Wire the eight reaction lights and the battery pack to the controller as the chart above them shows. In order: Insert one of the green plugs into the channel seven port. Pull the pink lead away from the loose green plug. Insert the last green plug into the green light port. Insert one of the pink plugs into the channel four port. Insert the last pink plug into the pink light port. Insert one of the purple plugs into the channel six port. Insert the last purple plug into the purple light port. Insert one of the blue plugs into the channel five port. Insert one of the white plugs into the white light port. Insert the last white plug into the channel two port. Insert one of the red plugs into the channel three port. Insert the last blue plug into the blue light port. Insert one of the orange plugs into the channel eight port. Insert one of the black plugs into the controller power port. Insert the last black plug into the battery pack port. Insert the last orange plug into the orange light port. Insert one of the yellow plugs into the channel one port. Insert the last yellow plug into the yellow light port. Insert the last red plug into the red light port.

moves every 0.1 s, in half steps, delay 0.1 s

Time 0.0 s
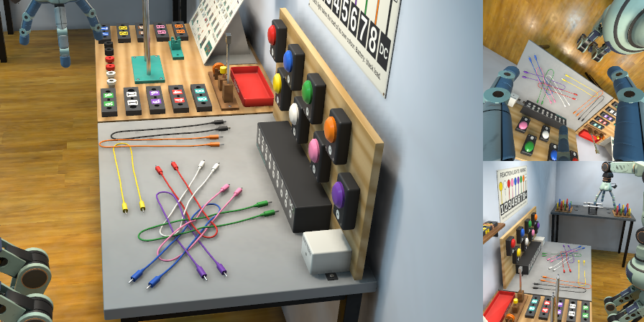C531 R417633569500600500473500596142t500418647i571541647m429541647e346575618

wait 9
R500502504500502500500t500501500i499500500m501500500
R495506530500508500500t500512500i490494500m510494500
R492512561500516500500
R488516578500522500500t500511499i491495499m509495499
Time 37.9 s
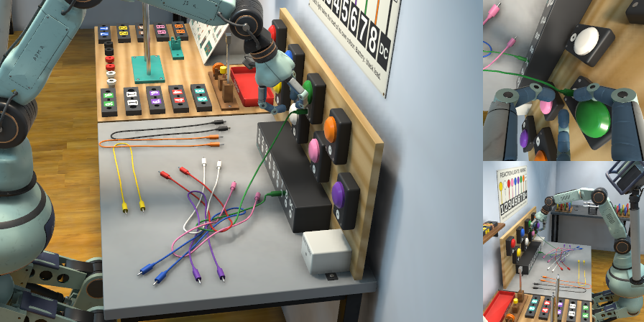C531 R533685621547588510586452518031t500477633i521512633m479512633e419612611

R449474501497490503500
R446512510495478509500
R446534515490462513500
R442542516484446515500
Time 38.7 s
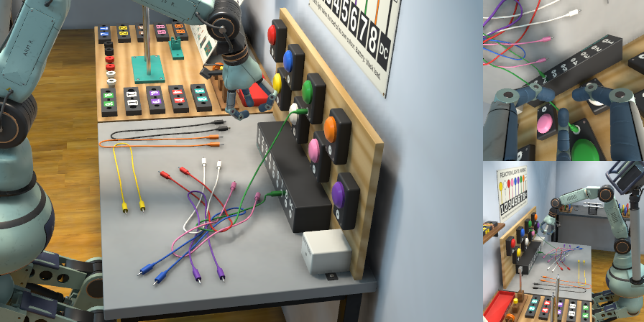C531 R510697624526596514562472573030t500477633i520511633m480511633e412609612

R486576492475438503500
R496578489475438501500
R503578486475436497500
R509576484476438494500
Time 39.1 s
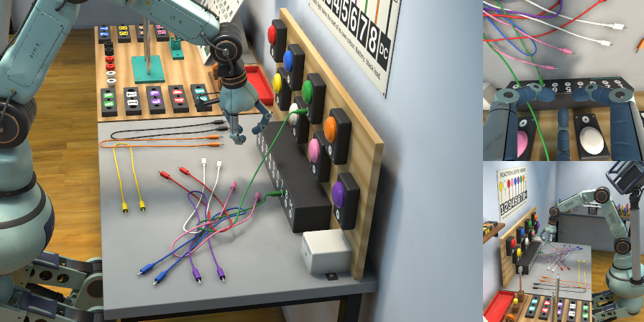C531 R509714622521598507521488597030t500477633i520511633m480511633e419612612

R511576483477438492500
R512574482479438489500
R514564480484456491500
R514556480491474493500
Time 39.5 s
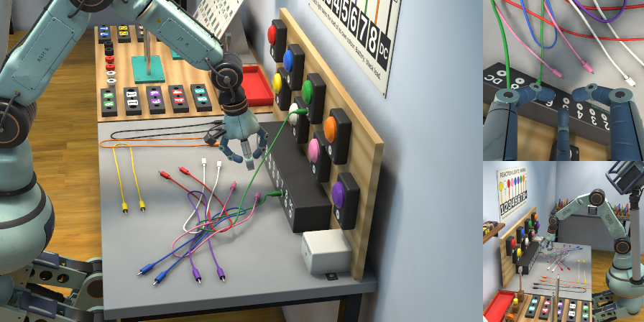C531 R512729618525597502479503598030t500477633i520511633m480511633e426617613

R513542484496488495500
R509526490499496498500
R504514494
hold
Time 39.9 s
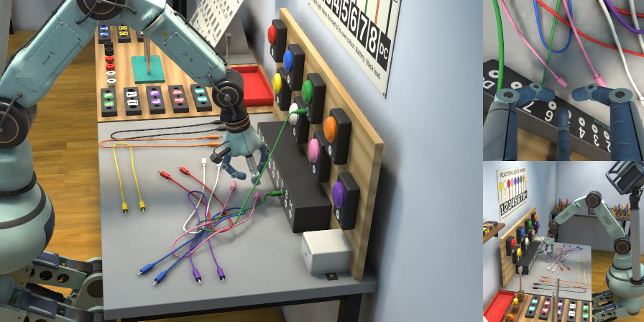C531 R514736615526596502473505596030t500477633i520511633m480511633e430620612

hold
hold
hold
R509520484500502500500
R516540470500506500500
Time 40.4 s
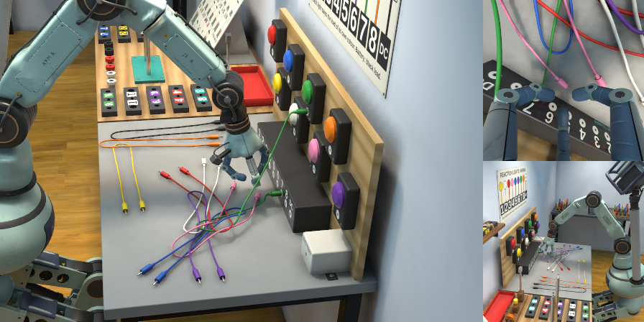C531 R514738614527596502474505596030t500477633i520511633m480511633e432621612

R518550469
R511548479
R506540487498502501500
R502528495
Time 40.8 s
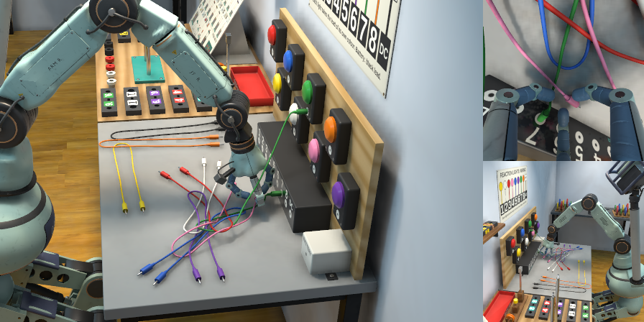C531 R517748609526597501476505597030t500477632i520511633m480511633e438627610

R500514500499500498500
R498506501
hold
hold
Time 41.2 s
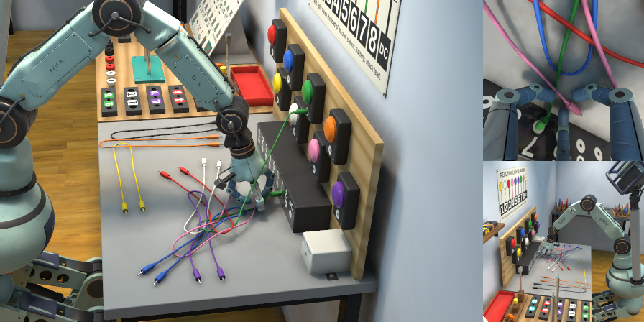C531 R517749609527596501476506597029t500478632i520511632m480511633e439628610

Rt500498502
Ri500501501
hold
hold
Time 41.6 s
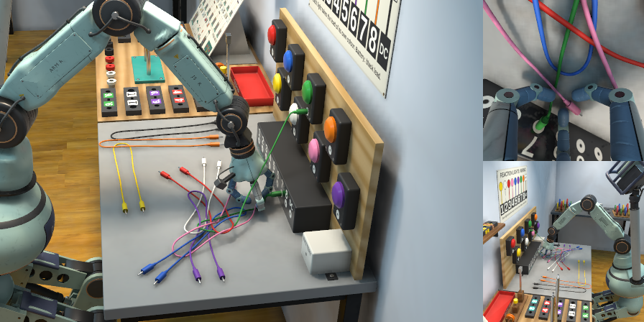C531 R517749609527596501476506597029t500478632i519511632m480511633e439628610

hold
Ri494497502m506497502
Ri492496502m508496502
Ri492496502m508496502
Ri491495500m509495499
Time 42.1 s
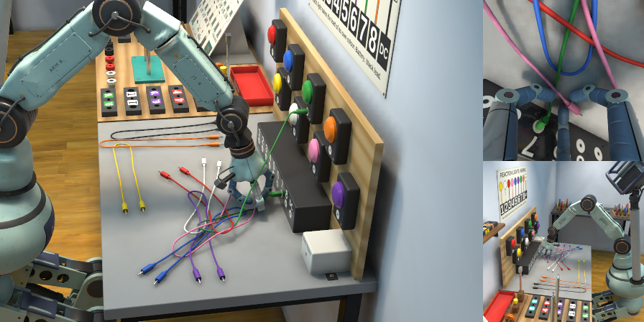C531 R517749609527596501476506597021t500478632i514508634m485509635e439628610

Ri492495501m510494497
Ri492495501m510494497
Rt500498501i491495499m511495496
Ri491495497m513497495
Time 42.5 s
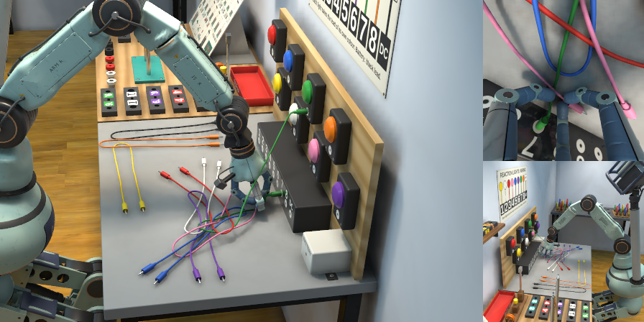C531 R517749609527596501476506597011t500477633i508504636m491503635e439628610

Rm514499494
hold
hold
R499498498
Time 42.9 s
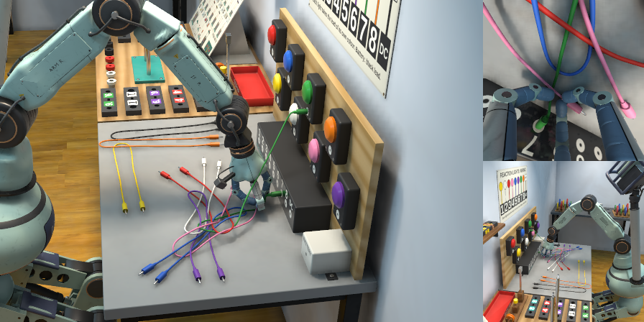C531 R517749609527596501476506597010t500476633i507502637m492501636e439628610

R499490498
R493480498
R487468499501502502500
R486452501501516504500
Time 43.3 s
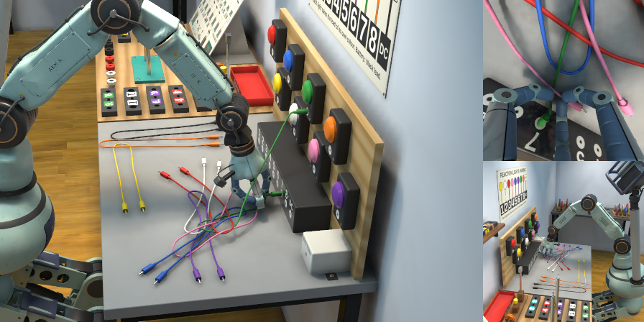C531 R516746609527596501477506597010t500476634i508502638m493501637e436625610

R487440505502534506500
R489434511506550509500
R493432516508562510500
R493442531508566510500
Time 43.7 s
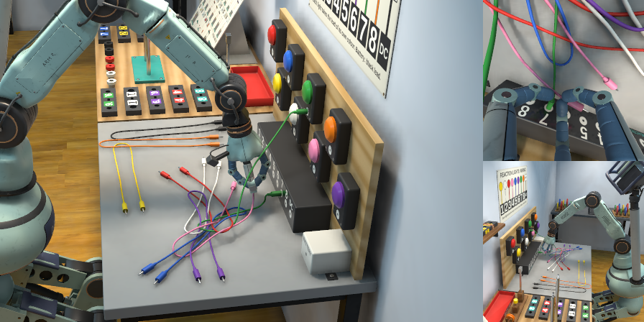C531 R513733610522598497505502600010t500476634i508501638m493501637e429619611

R490456547510564509500
R487474559512566508500
R485492566514566508500
R485504570515566505500
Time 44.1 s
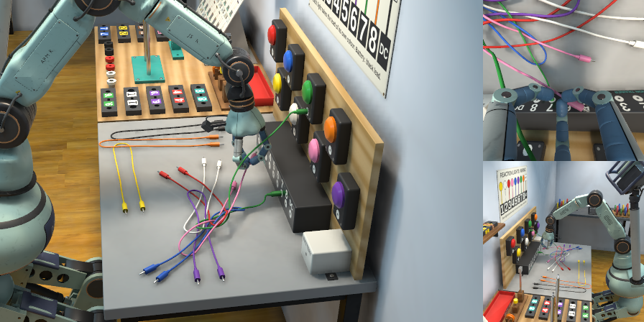C531 R510725621514599496552497585010t500476634i508501638m493501637e428619615

R484510569514564503500
R484520564513564501500
R488530558514564499500
R498546544514562499500
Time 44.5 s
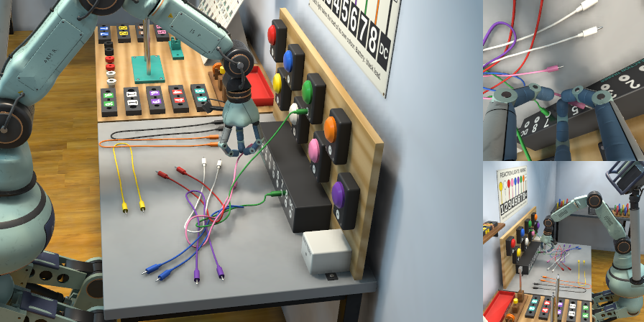C531 R507728635511599499586491551010t500476634i508500637m493503637e429620619

R508558525512554497500
R516554513508534499500
R519544510
R517530504
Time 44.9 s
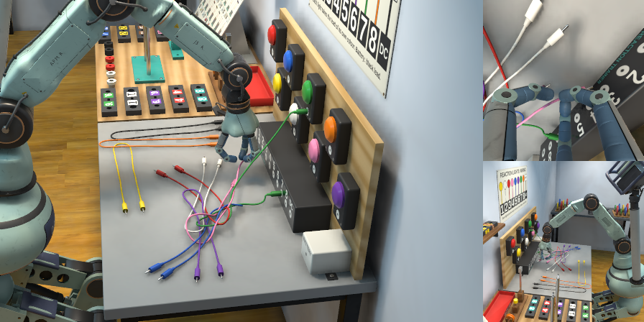C531 R509739640512599502597488520009t500476634i505496635m496507637e435626622

R511520502
R504510500
hold
hold
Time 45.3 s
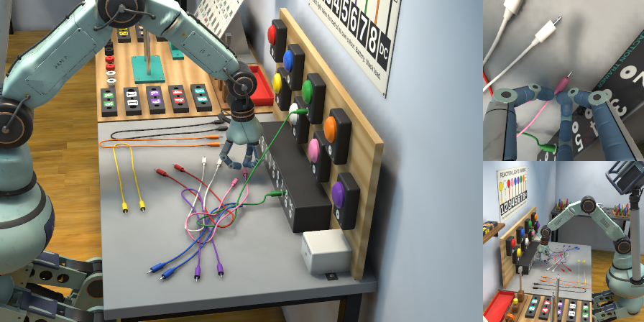C531 R511743641512599503597488520008t500476634i503496634m499506635e437628622

hold
hold
hold
hold
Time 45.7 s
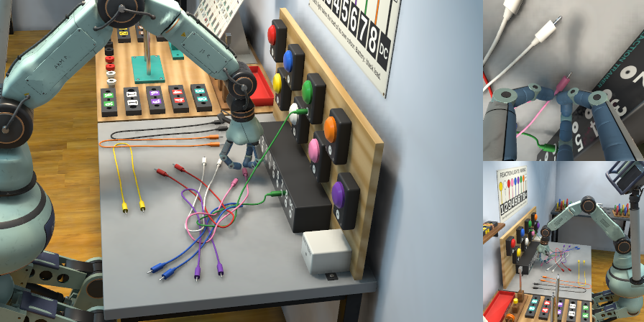C531 R511743641512599503597488520008t500476634i503496634m499506635e437628622

hold
hold
Rt500510499i506507499m496499497
Rt500509499i512510499m488503498
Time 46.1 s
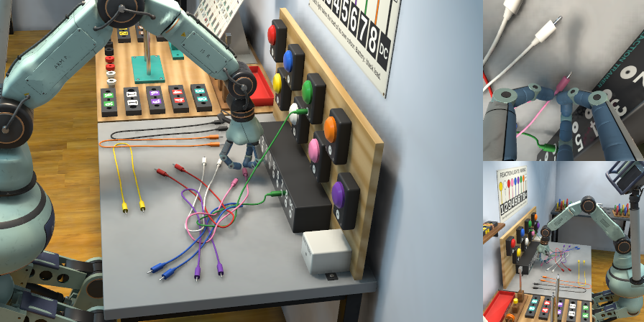C531 R511743641512599503597488520008t500476634i503496634m499506635e437628622

hold
Ri507507500m492502499
Ri502505500m496500500
Ri500503500
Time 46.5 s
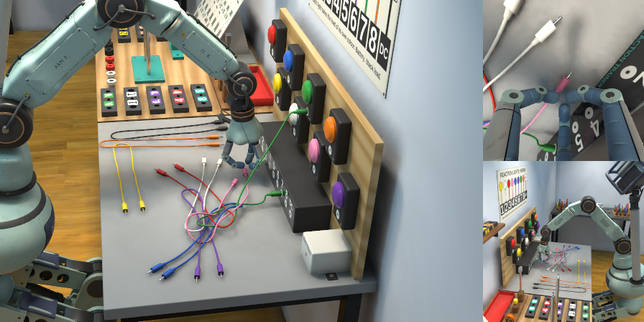C531 R511743641512599503597488520014t500485633i514505632m488509633e437628622

R500498500
R500488500
R500478500
R500464500
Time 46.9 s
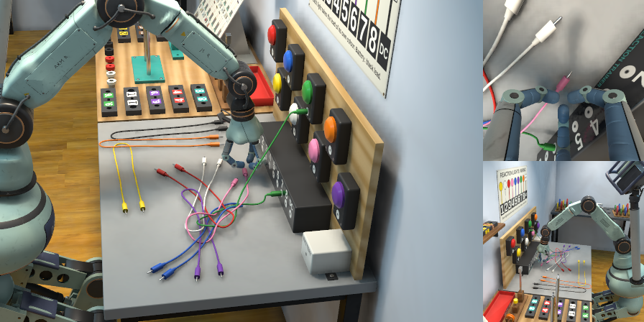C531 R511741641512599503597488520015t500485633i513508632m486508633e436627622

R500454500
R500466500500490500500
R498486501500478500500
R497498499498462501500
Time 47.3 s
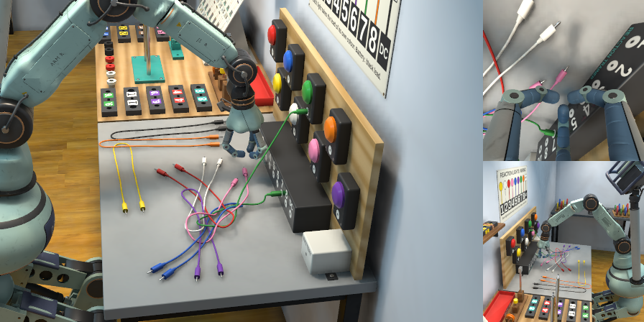C531 R511734641512599503596487525015t500485633i513508632m486508633e433624621

R496498500498446501500
R496498500500436500500
R496498500500434500500
R496498500500436500500
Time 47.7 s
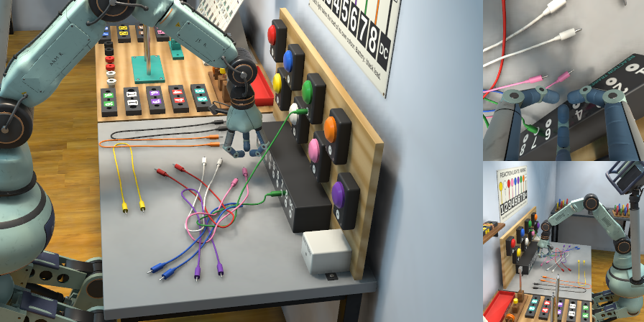C531 R510733641510599507578488561015t500485633i513508632m486508633e433624620

R496498500500436500500
R496500500498436501500
R497500499498436501500
R496500500500436500500
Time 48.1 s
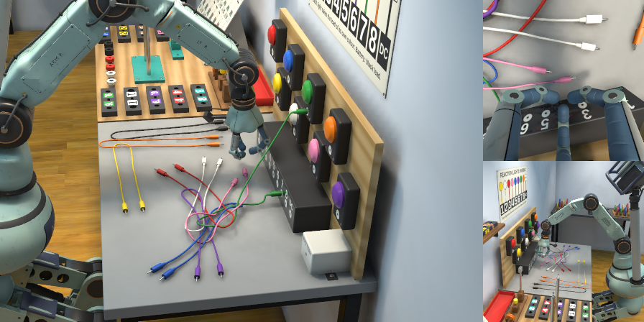C531 R509733641505599510540488591015t500485633i513508632m486508633e434624619

R496500501500436500500
R496502501498436501500
R498504501498438501500
R498504501500442500500
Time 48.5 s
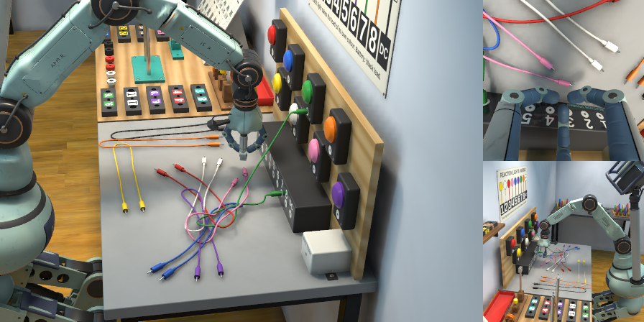C531 R508733641500599511494489599015t500485633i513508632m486508633e436626619

R497504499501452502500
R500502500500472500500
R502502499500490500500
hold
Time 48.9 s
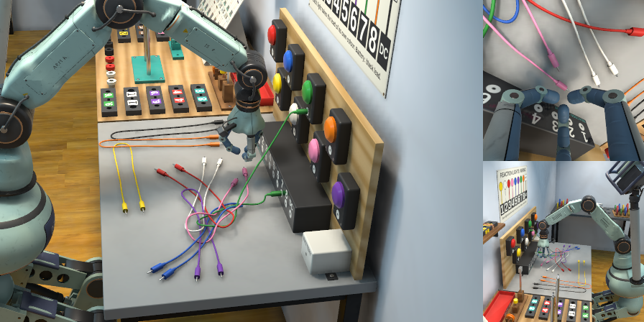C531 R508734641496599511466488593015t500485633i513508632m486508633e437627619

hold
hold
R503518497502494493500t500493500i507504500m494504500
R507536491505488485500
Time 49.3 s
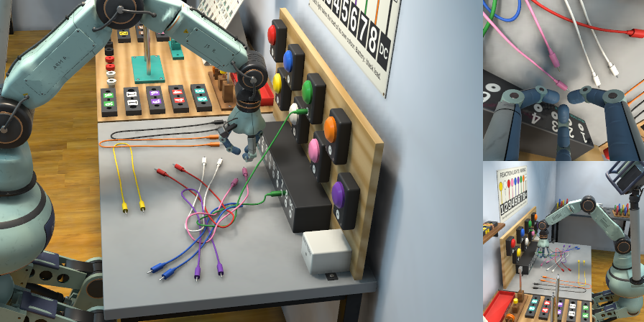C531 R508736641498599511463488592017t500483633i514508632m485508633e437627619

R510546487509486484500t500494500
R510550487509486484500
R507546491505492490500
R502538495
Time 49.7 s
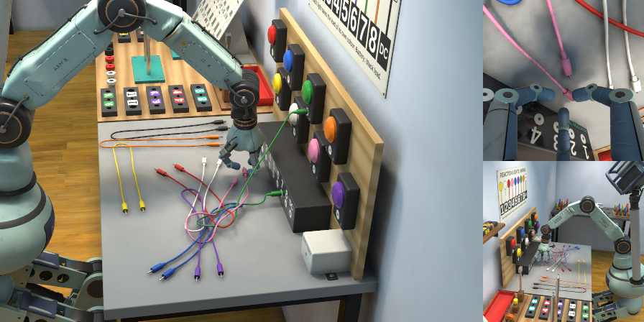C531 R510746639506598517454488588029t500477633i520512632m481512633e440629618

R501530497
R499520498
R500510500
hold
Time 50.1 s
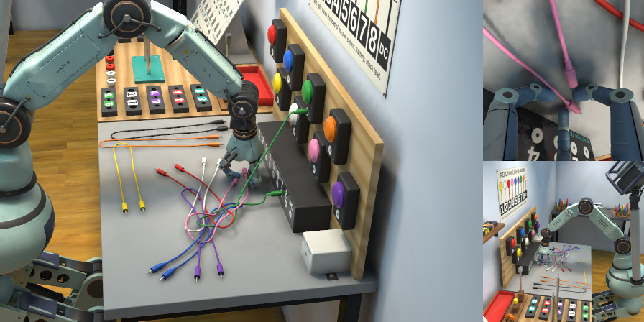C531 R510750638507598517454488588029t500478632i520512632m481512633e441632618

hold
hold
Ri492496502m507495502
hold
